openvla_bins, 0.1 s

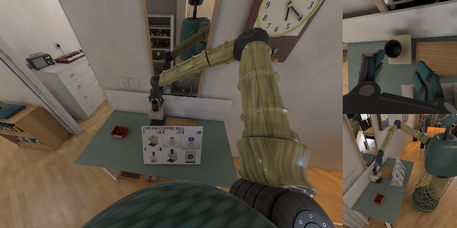R -122 -100 919, -14 44 89, 87 49 -10, 80. Base. Head -21 44. Camera 1628, 0 -72 -70

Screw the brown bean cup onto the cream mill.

131 132 121 143 117 114 182 128 128 128 128 128
